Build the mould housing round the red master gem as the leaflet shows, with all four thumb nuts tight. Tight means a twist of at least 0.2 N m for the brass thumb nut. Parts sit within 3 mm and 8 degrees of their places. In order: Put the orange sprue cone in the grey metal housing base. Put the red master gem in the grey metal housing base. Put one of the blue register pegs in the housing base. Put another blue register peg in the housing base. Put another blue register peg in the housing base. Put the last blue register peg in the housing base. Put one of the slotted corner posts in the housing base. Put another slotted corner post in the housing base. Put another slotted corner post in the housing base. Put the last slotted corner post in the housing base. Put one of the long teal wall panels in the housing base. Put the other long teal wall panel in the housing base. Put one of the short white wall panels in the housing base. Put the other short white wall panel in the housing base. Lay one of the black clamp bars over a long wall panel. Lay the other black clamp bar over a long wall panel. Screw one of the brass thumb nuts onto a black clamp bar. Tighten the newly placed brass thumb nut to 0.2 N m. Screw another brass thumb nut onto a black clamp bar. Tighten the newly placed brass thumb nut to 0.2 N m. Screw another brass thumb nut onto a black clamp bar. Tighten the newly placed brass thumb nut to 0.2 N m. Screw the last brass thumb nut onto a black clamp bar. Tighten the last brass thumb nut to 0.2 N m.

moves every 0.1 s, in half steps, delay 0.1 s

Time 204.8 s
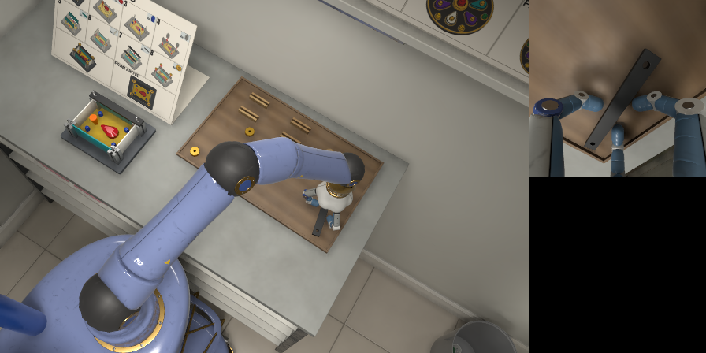C565 R566804367500600500594500466043t500471632i526514632m474515632e502696346

Rt500503500i496498500m504498500
Ri496498501m504498501
Rt500502501i496498501m504498501
Rt500503500i496498500m504498500
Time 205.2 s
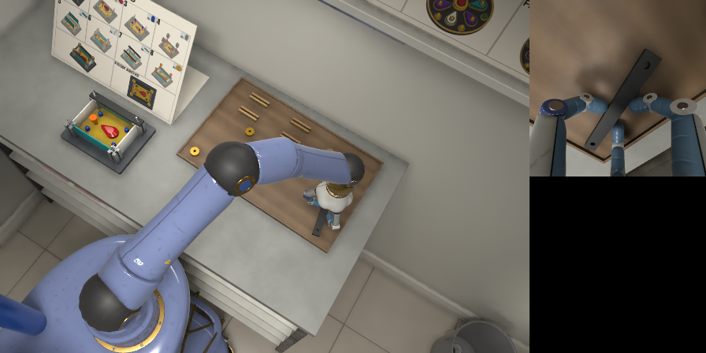C565 R566804367500600500594500466032t500476632i521512632m479512632e502696345

Rt500501500i496498500m504497500
Rt500498500i499500500m504497500
Rm504497500
Ri501500500m504497500
Rm504497500
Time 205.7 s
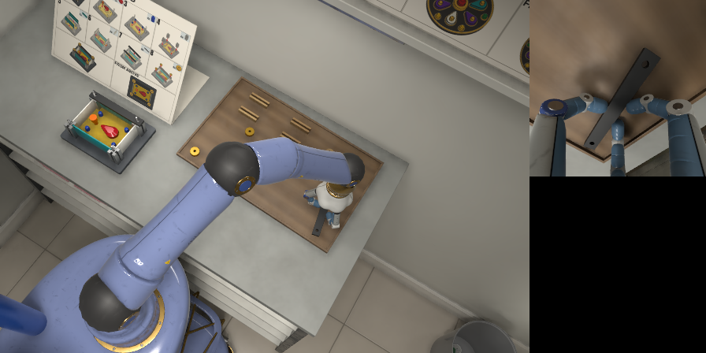C565 R566804367500600500594500465027t500476632i518511633m484510633e502696345

Rt500502499i498499499m501499499
Rt500505499i495497498m503498498
Rt500507498i493496496m505496496
R500502502t500506498i494496496m506496496
R500496502t500506498i495496497m506495496
